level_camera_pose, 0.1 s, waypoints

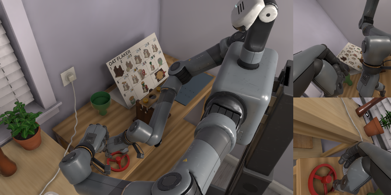R -133 981 653, -2 97 26, -100 0 -9, 42, tips 17 18 123, 26 76 125, 6 76 125, -13 40 66. L -154 768 578, 10 85 52, -16 53 -83, 0, tips 23 -44 80, 24 -48 124, 6 -44 75, -13 -40 67. Base. Camera 1090, 0 69 72, 100 0 0
R467745413498597526400500491042t500500500i500500500m500500500r500500500 L461692395510585552484553417000t500500500i500500500m500500500r500500500 B500500500

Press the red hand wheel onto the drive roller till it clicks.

R467746414498597526400500491041 Lt500499500i500501500m500501500r500501499
